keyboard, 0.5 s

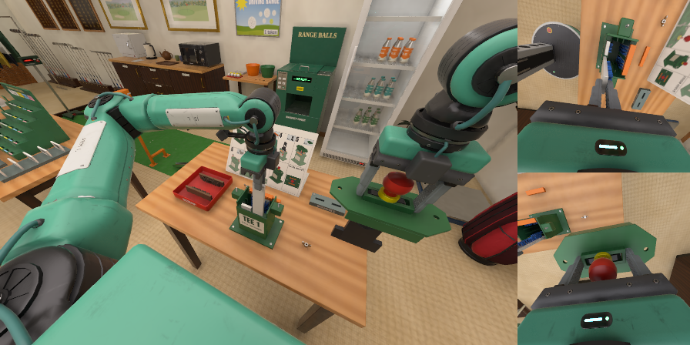R 238 245 206, 0 100 0, 90 0 -43, 80. L 2 347 336, -1 100 0, 43 0 90, 9. Base. Head 26 42. Camera 639, 0 67 74, 100 0 0

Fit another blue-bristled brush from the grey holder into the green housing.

R> x10 L> a1 f54 w1 x9
